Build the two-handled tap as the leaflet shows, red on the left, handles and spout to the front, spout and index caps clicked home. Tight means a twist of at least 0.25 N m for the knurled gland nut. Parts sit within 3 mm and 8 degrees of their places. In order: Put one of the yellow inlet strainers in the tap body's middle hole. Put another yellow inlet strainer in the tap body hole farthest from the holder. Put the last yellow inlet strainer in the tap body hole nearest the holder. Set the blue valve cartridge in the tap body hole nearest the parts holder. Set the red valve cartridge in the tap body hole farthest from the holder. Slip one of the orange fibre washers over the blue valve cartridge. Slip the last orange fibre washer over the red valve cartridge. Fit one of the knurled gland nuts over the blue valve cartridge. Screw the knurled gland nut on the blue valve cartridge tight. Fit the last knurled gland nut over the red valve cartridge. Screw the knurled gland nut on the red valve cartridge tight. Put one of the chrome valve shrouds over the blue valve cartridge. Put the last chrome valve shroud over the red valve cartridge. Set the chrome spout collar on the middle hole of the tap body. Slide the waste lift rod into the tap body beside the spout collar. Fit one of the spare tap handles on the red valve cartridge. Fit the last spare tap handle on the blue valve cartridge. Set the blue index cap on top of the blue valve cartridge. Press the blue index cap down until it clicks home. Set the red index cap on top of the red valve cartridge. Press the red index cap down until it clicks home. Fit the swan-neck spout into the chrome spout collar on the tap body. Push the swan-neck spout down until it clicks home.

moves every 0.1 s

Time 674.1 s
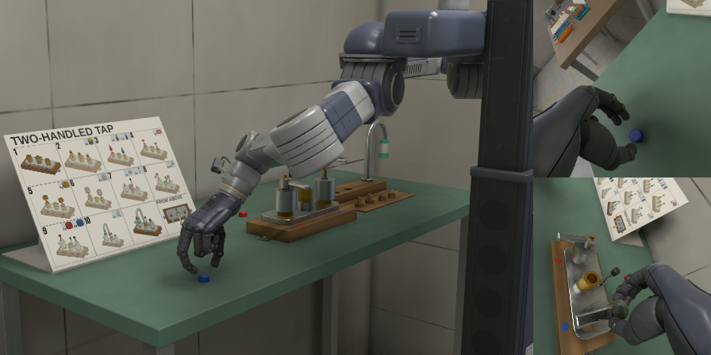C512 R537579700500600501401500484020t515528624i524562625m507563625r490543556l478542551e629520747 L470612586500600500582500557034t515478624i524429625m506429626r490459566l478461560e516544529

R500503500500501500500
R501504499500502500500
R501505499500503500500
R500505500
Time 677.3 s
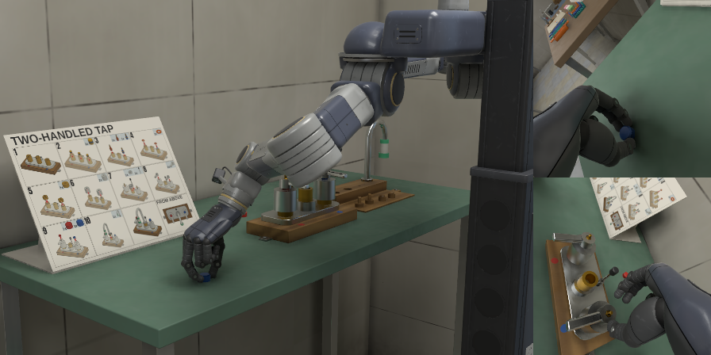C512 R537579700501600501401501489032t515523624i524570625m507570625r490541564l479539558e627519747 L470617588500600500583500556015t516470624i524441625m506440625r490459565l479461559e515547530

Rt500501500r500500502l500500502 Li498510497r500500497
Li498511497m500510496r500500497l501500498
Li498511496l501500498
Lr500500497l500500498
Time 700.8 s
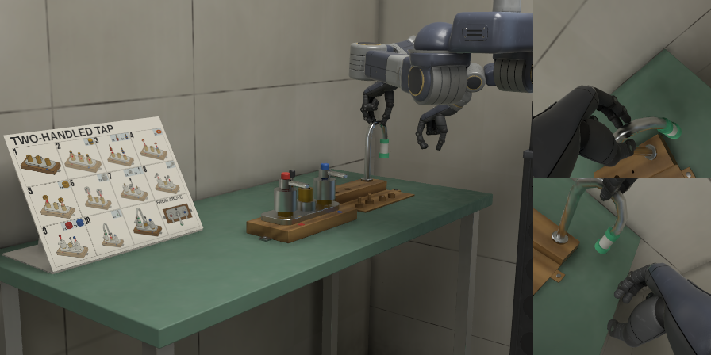C512 R625588794500600500425500566031t515524624i524570625m507570625r490541566l478539560e722522764 L583569793495600495576500435021t515472624i524435625m506436626r490460566l479461559e563521711

L500499498t500496500i500505500m500506500
Lt500496500i500505500m500506500
Lt500501500i500505500m500503500
Lt500499500i500501500m500502499
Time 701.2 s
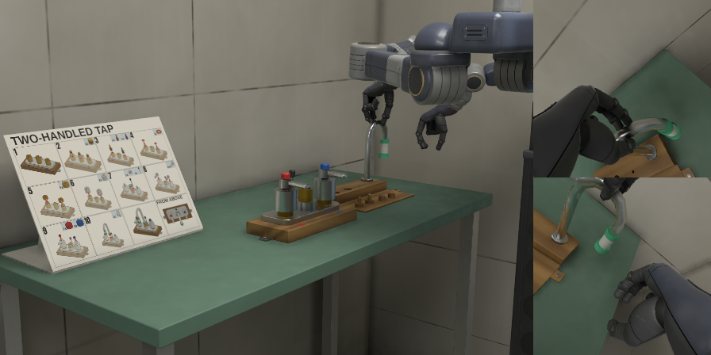C512 R625588794500600500425500566031t515524624i524570625m507570625r490541566l478539560e722522764 L583569793495600495576500435016t515471625i524440626m506440626r490460566l479461559e563521711

Lt501489497i499504498m500505497r500500499l500500499
Lt502479493i498507497m499508496r500500497l500500497
Lt502474490i498511496m499511495
Lt502476491m499511495r500500497
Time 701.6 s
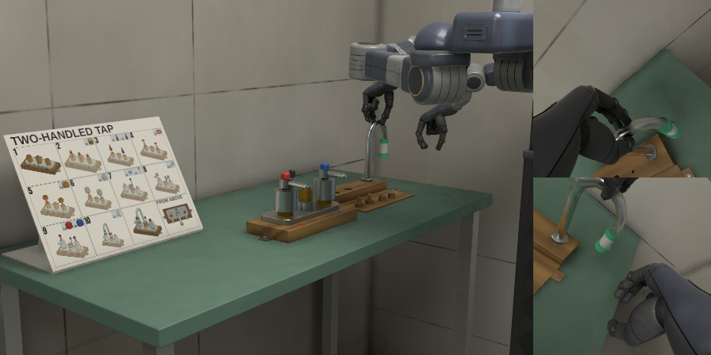C512 R625588794500600500425500566031t515524624i524570625m507570625r490541566l478539560e722522764 L583569793495600495576500435013t515468624i524440625m506440625r490460563l479461557e563521711

Li498512496m499512495r500500497l501499497
hold
Lr500500497
Lr500500497l500500498
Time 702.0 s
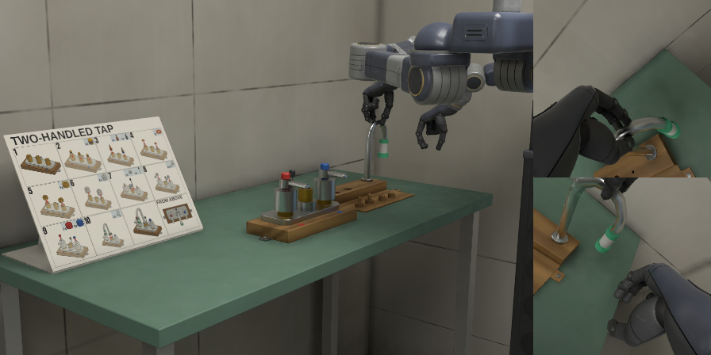C512 R625588794500600500425500566031t515524624i524570625m507570625r490541566l478539560e722522764 L583569793495600495576500435013t515468624i523440625m505440625r490460560l479460554e563521711

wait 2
Lr499499498l500499498
hold
L500498497
hold
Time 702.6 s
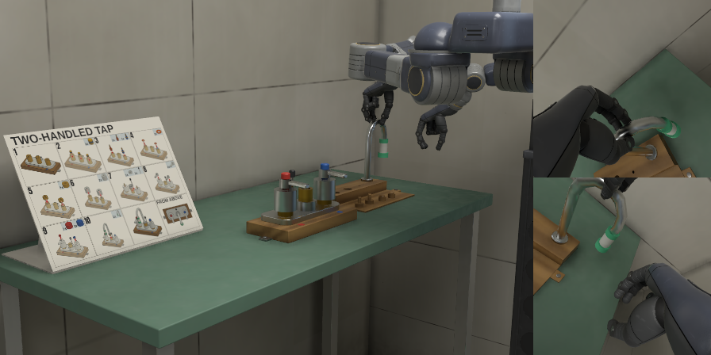C512 R625588794500600500425500566031t515524624i524570625m507570625r490541566l478539560e722522764 L583569792495600495576500435013t515468624i523440625m505440625r490459557l478459551e563521711

L501498498r500498499l500499499
hold
L501497498
L501494498
L501489498
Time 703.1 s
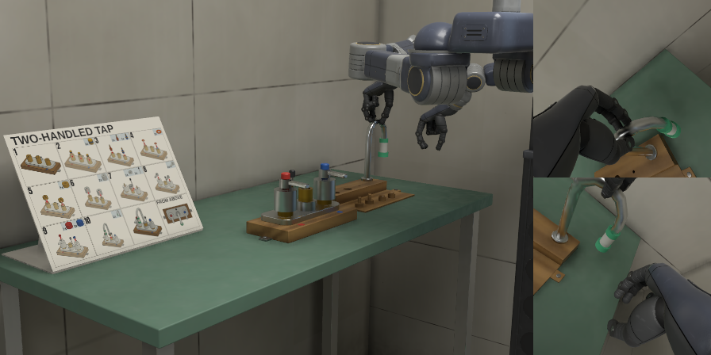C512 R625588794500600500425500566031t515524624i524570625m507570625r490541566l478539560e722522764 L583568792495600495576500435013t515468624i523440625m505440626r490457556l478458550e563521711

L500484497
L499480496500501500500e499487497
L498477495500502500500t501477492
L497475492500503500500
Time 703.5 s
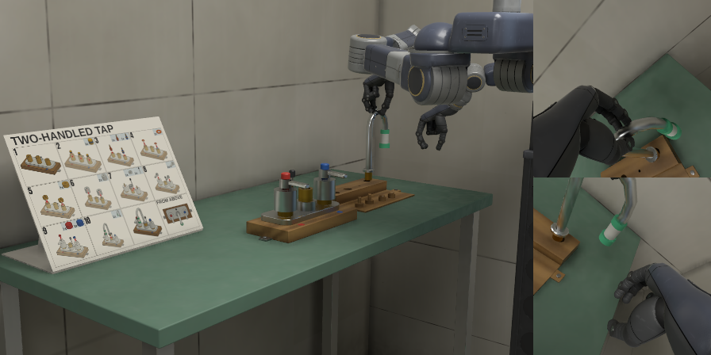C512 R625588794500600500425500566031t515524624i524570625m507570625r490541566l478539560e722522764 L583561792495600495575500434013t515468624i523440625m505441626r490457556l478458550e563516710

L495475487500504500500
L492477482500506499500
L490480477500508499500
L488483472500510500500
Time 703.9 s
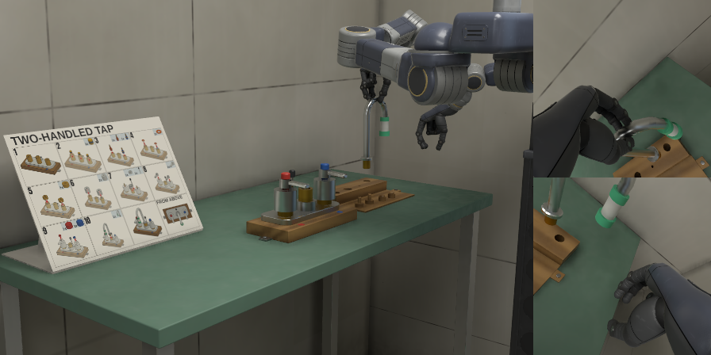C512 R625588794500600500425500566031t515524624i524570625m507570625r490541566l478539560e722522764 L580550785495600496569500427013t515468624i523440625m505440626r490457556l478458550e554512704

L487486468500512500500e467494476
L486487466500513500500e467493472
L486488466500513500500e469497471
L486489466499513500500e471500470
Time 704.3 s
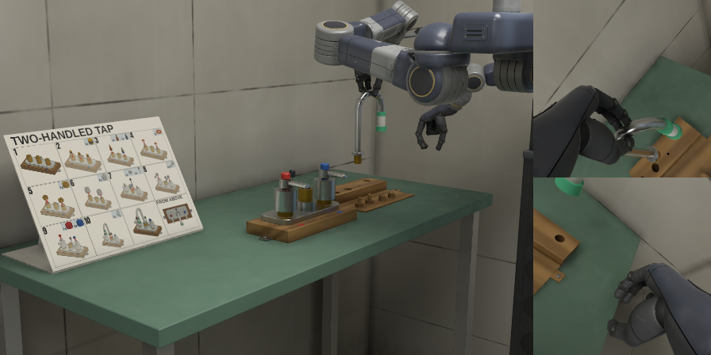C512 R625588794500600500425500566031t515524624i524570625m507570625r490541566l478539560e722522764 L574545771494600497553501415013t515468624i523440625m505440626r490457556l478458550e539510692

L486489466499513500500e473500468
L486488466500513499500e474503466
L486488465500513499500e477503465
L486489465499513500500
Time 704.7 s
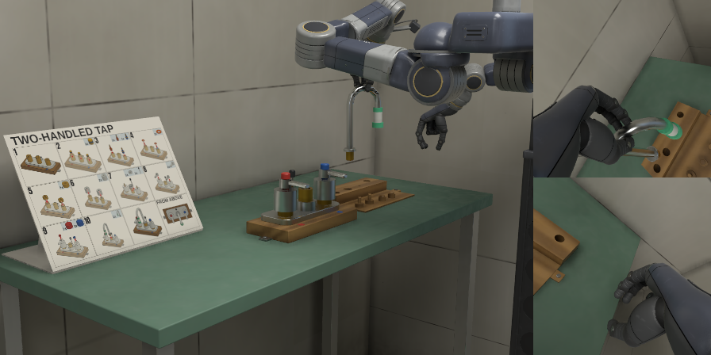C512 R625588794500600500425500566031t515524624i524570625m507570625r490541566l478539560e722522764 L568540756494600498535501406013t515468624i523440625m505440626r490457556l478458550e527510676

L486488466500513500500
L486488466500513500500
L486489466499513500500
L485490466499513500500
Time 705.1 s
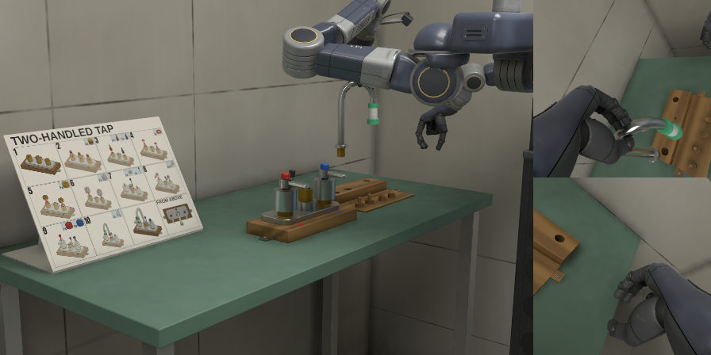C512 R625588794500600500425500566031t515524624i524570625m507570625r490541566l478539560e722522764 L562536743493600500518501402013t515468624i523440625m505440626r490457556l478458550e520515661

L485490465500513499500e491513466
L486490465500513499500e492514465
L486491465500513500500e495515469
L485492465499514500500e497517473
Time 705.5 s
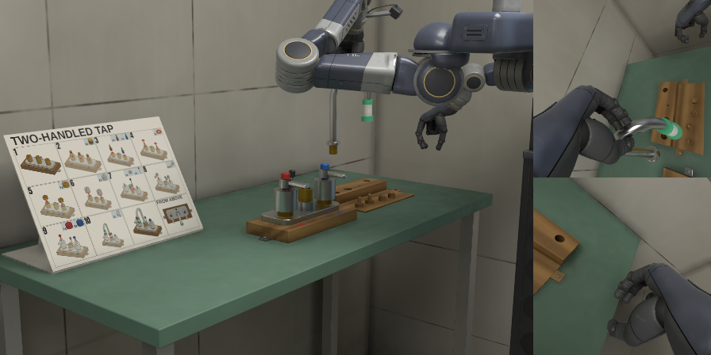C512 R625588794500600500425500566031t515524624i524570625m507570625r490541566l478539560e722522764 L555532726494600501495501400013t515468624i523440625m505440626r490457556l478458550e517522646

L485492465499514500500e498518473
L485493465499513500500e500517475
L486495465499513500500e501516477
L486496465499514500500e502513474
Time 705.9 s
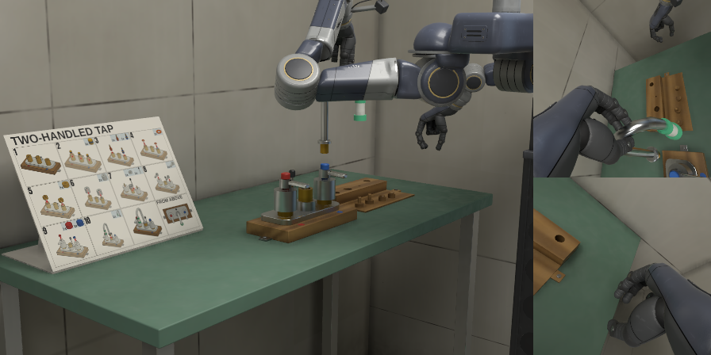C512 R625588794500600500425500566031t515524624i524570625m507570625r490541566l478539560e722522764 L549529713494600502477501403013t515468624i523440625m505440626r490457556l478458550e516529634

L485496465500514500500e505505468
L485496465500514500500t500477491e508497461
L486497465499514500500e509495461
L487501466499513500500e511495466
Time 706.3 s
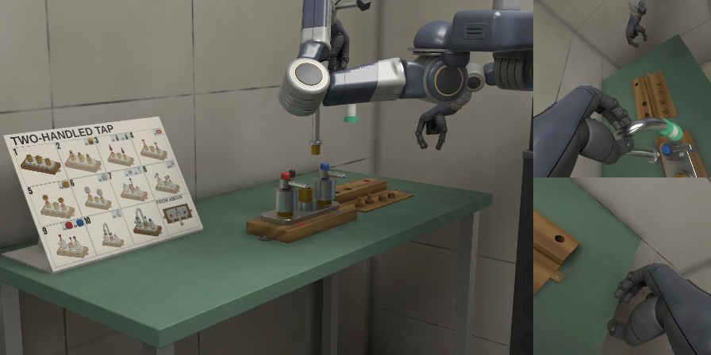C512 R625588794500600500425500566031t515524624i524570625m507570625r490541566l478539560e722522764 L541528695495600503454501411013t514468624i523440625m505440626r490457556l478458550e520530618

L487504469499512500500e512497468
L488508473500511500500e513497471
L490513476500509500500e513502474
L493517481500507500500e512503479
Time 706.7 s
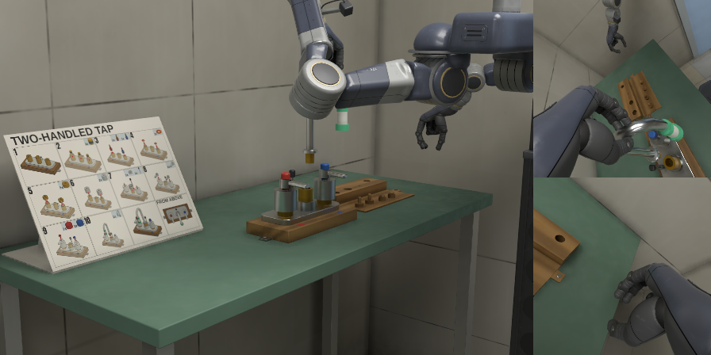C512 R625588794500600500425500566031t515524624i524570625m507570625r490541566l478539560e722522764 L536532683496600504440501420013t514468624i523440625m505440626r490457556l478458550e526530605

L496520486500506500500e510508484
L497520491500504500500e506513492
L498517494e504514496
L500512497499501500500e502510498
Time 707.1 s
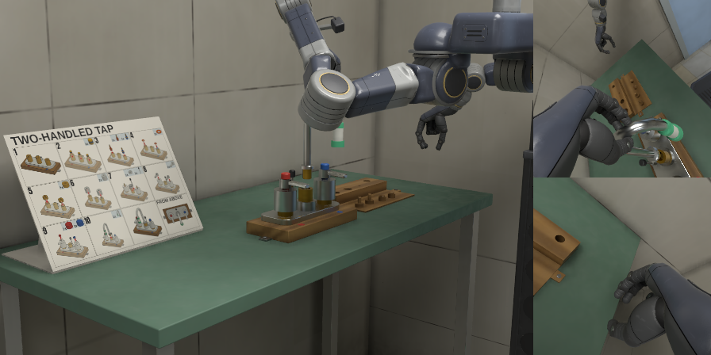C512 R625588794500600500425500566031t515524624i524570625m507570625r490541566l478539560e721522764 L534541679497600504435501424013t514468624i523440625m505440626r490457556l478458550e529535599

L501508498e501504500
L501504499t502477492m500512494
hold
hold
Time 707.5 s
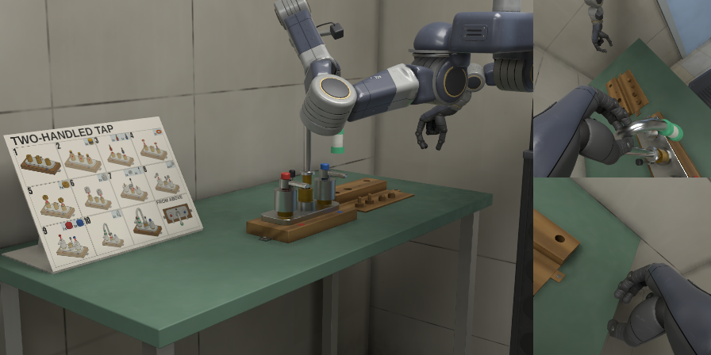C512 R625588794500600500425500566031t515524624i524570625m507570625r490541566l478539560e721522764 L534543678497600504435501424013t514468624i523440625m506440626r490457556l478458550e530537599

hold
hold
L501500500
L501500501
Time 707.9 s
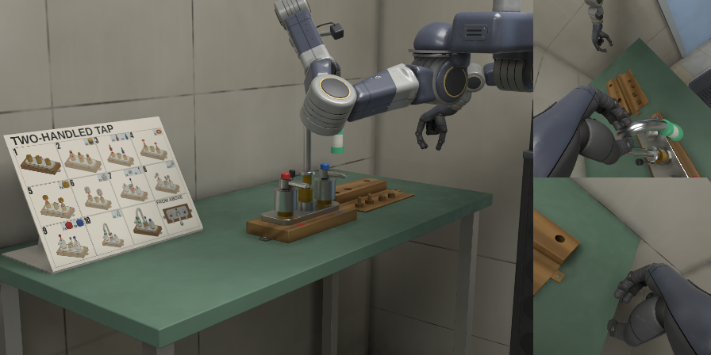C512 R625588794500600500425500566031t515524624i524570625m507570625r490541566l478539560e721522764 L534543679497600504435500424013t514468624i523440625m506440626r490457556l478458550e530537599

hold
hold
hold
L501500499
L500502500500499500500t503477492
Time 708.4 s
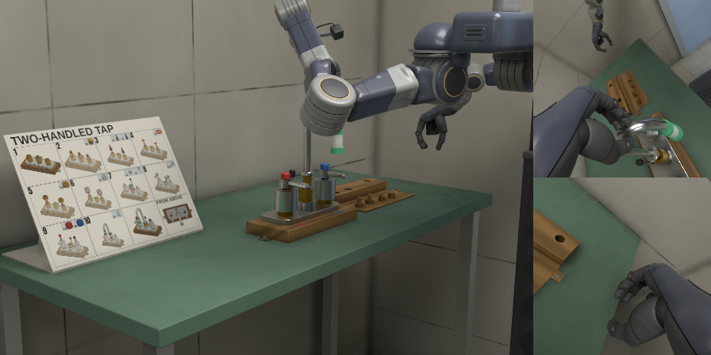C512 R625588794500600500425500566031t515524624i524570625m507570625r490541566l478539560e722522764 L534544679497600504435500424013t514468624i523440625m506440626r490457556l478458550e530537599

L499503500500498500500
L499504500
L500504500501499501500
L500504499
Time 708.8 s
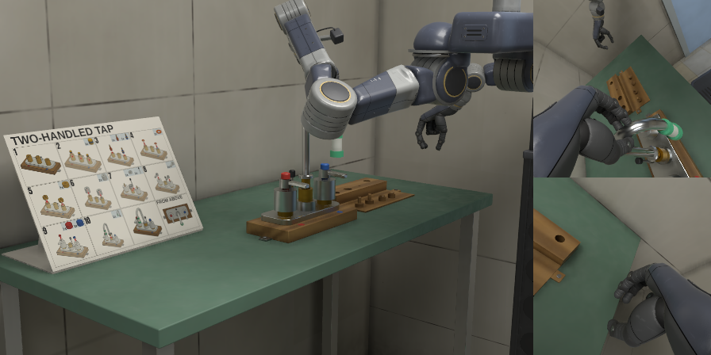C512 R625588794500600500425500566031t515524624i524570625m507570625r490541566l478539560e722522764 L533546679496600504437501423013t514468624i523440625m506440626r490457556l478458550e530538599

L501504499
L501504498
L501504498
L501504497501500500500
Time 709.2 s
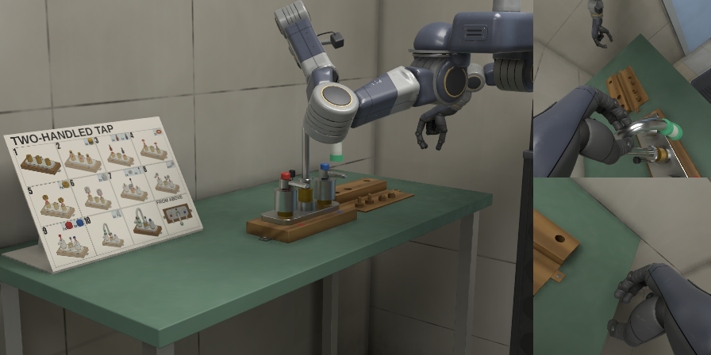C512 R625588794500600500425500566031t515524624i524570625m507570625r490541566l478539560e721522764 L533548679496600504437501423013t514468624i523440625m506440626r490457556l478458550e531540598

L502503497
L502503497502500501500
L501504497
L501504497
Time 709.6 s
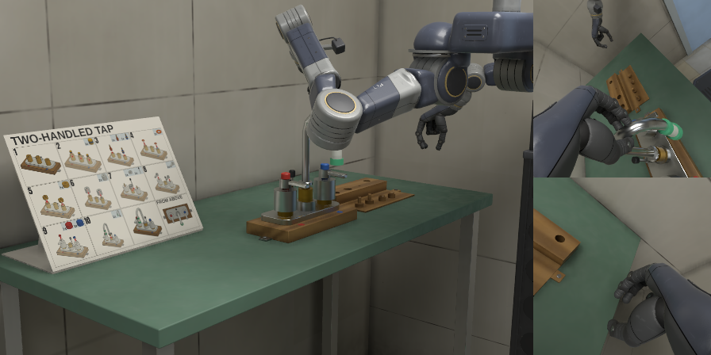C512 R625588794500600500425500566031t515524624i524570625m507570625r490541566l478539560e721522764 L534550678495600506437502423013t514468624i523440625m506440626r490457556l478458550e533543597

L501504498
L501504499
hold
L501500499
